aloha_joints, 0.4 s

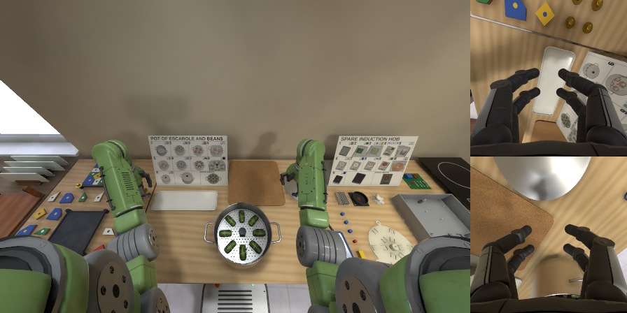R joints 10 -17 79 45 129 137 -94, 491 -269 159, -1 1 -100, -85 -53 1, 52, tips 18 -34 147, 18 34 147, -18 34 146, -18 -34 146. L joints 29 -12 75 51 120 148 -78, 453 406 191, 0 0 -100, 98 21 0, 29, tips 19 22 146, 18 -23 146, -18 -22 146, -18 22 146. Torso joints 842. Base. Head 0 49. Camera 111 1 825, 65 0 -76, 0 -100 0
[0.514, -0.216, 1.301, 0.886, 2.095, 2.584, -1.356, 0.23, 0.019, 0.022, 0.146, 0.018, -0.023, 0.146, -0.018, -0.022, 0.146, -0.018, 0.022, 0.146, 0.178, -0.298, 1.372, 0.785, 2.249, 2.386, -1.637, 0.41, 0.018, -0.034, 0.147, 0.018, 0.034, 0.147, -0.018, 0.034, 0.146, -0.018, -0.034, 0.146, 0.842, 0.000, 0.000, 0.000, 0.001, 0.861]

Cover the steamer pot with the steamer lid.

[0.514, -0.217, 1.303, 0.886, 2.093, 2.585, -1.357, 0.23, 0.019, 0.022, 0.146, 0.018, -0.022, 0.146, -0.018, -0.022, 0.146, -0.018, 0.021, 0.146, 0.323, 0.057, 1.101, 0.579, 2.398, 2.158, -1.877, 0.42, 0.018, -0.034, 0.147, 0.018, 0.034, 0.147, -0.018, 0.034, 0.146, -0.018, -0.034, 0.146, 0.842, 0.000, 0.000, 0.000, -0.002, 0.861]
